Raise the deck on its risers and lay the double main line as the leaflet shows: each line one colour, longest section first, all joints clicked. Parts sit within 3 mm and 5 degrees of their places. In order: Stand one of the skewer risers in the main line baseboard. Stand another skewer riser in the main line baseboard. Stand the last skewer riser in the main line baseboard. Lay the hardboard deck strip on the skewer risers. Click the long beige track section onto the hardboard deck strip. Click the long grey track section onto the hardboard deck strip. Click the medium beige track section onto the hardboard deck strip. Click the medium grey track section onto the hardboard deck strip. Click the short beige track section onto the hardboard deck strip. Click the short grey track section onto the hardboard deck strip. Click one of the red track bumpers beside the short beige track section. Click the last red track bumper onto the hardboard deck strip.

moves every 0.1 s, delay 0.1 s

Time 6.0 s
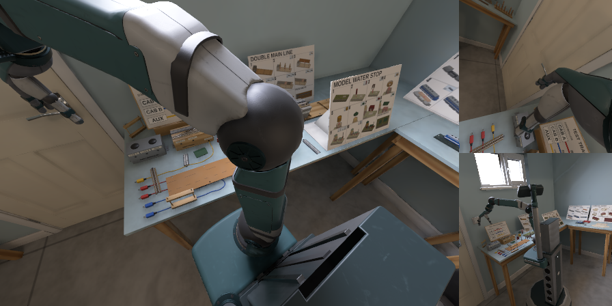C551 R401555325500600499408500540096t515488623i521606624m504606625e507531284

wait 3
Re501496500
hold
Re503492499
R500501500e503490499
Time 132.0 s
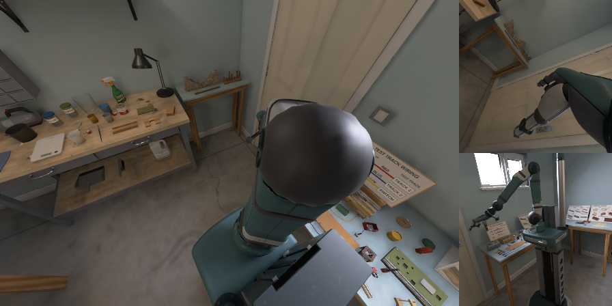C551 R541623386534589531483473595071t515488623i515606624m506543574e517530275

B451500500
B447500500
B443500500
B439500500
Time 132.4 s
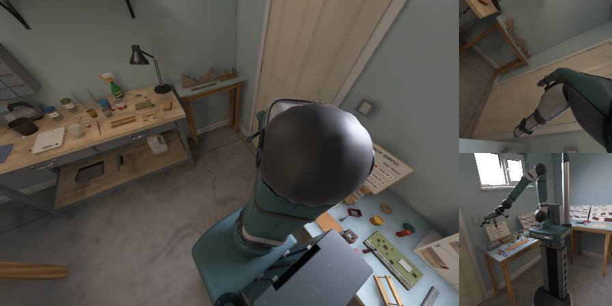C551 R541623386534589531483473595071t515488623i515606624m506543574e518530273

B435500500
B432500500
B430500500
B428500500
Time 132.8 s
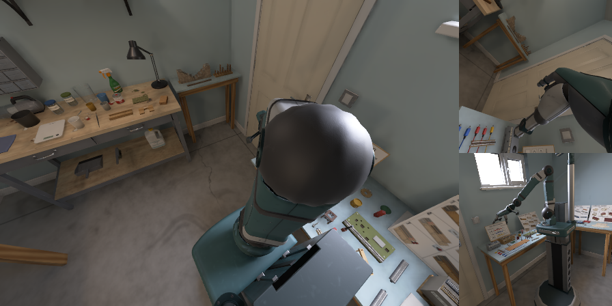C551 R541623386534589531483473595071t515488623i515606624m506543574e516530277

B427500500
B425500500
B425500500
B425500500
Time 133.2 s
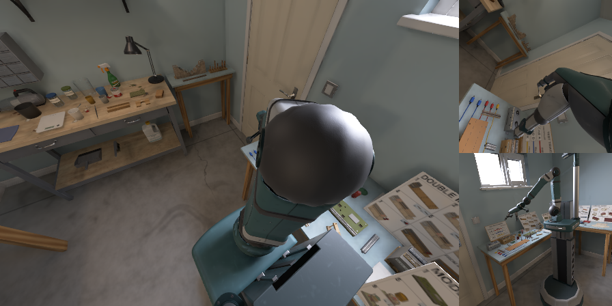C551 R541623386534589531483473595071t515488623i515606624m506543574e516530277

B425500500
B425500500
B427500500
B429500500
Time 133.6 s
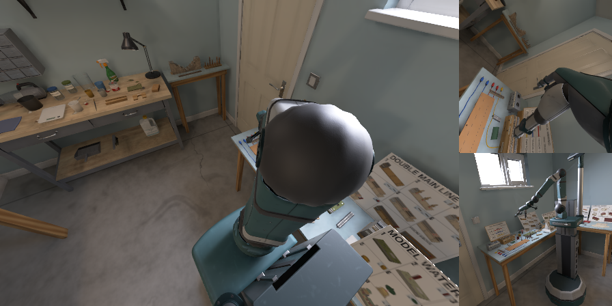C551 R541623387534589531483473595071t515488623i515606624m506543574e516530277

B431500500
B433500500
B436500500
B439500500
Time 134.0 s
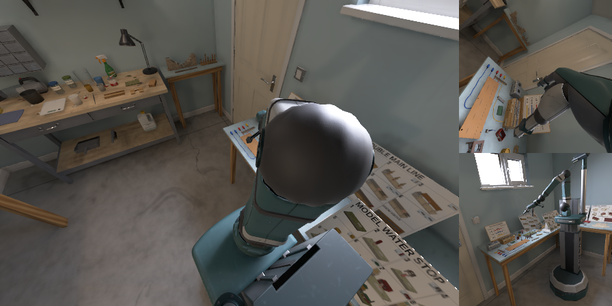C551 R541623387534589531483473595071t515488623i515606624m506543574e518530274

B444500500
B448500500
B452500500
B457500500
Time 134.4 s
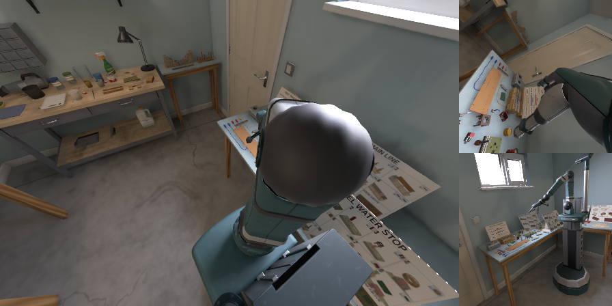C551 R541623386534589531483473595071t515488623i515606624m506543574e518530274

B462500500
B468500500
B473500500
B479500500
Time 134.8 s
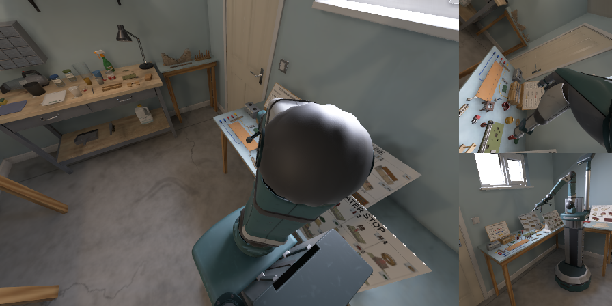C551 R541623387534589531483473595071t515488623i515606624m506543574e517530275

B484500500
B490500500
hold
B500500497
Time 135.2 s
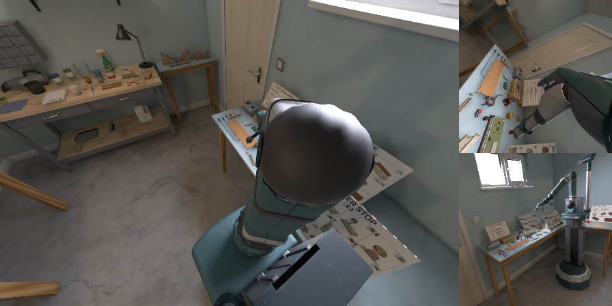C551 R541623387534589531483473595071t515488623i515606624m506543574e518530274

B501500492
B500500486
B500500480
B500500474
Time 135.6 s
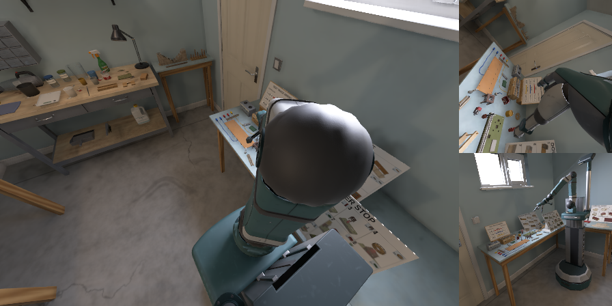C551 R541623386534589531483473595071t515488623i515606624m506543574e518530274

R500500500 B500500468
B500500463
R501500500 B500500458
R501500500 B500500453
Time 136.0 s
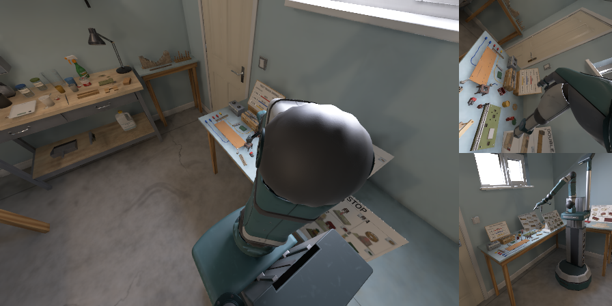C551 R541623386534589531483473595071t515488623i515606624m506543574e518530273

B500500448
B500500443
B500500439
R501500500 B500500435
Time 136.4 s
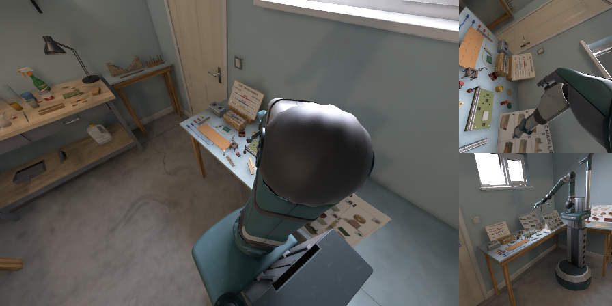C551 R541623386534589531483473595071t515488623i515606624m506543574e518530273

B500500431
B500500428
B500500424
B500500422
